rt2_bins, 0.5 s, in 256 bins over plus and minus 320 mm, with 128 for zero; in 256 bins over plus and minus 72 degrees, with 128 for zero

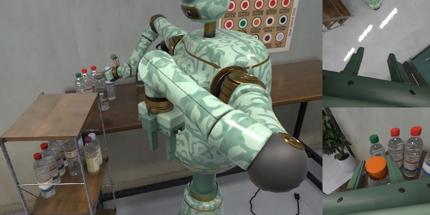R 380 -677 1285, 76 -60 -25, -61 -79 2, 40. L 252 289 1429, -1 1 -100, -47 88 1, 50. Base. Camera 379 815 1839, -21 -86 -47, -97 25 -3

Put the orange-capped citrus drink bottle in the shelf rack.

0 120 183 129 128 128 153 182 128 128 128 128 128 128 139 128 128 128
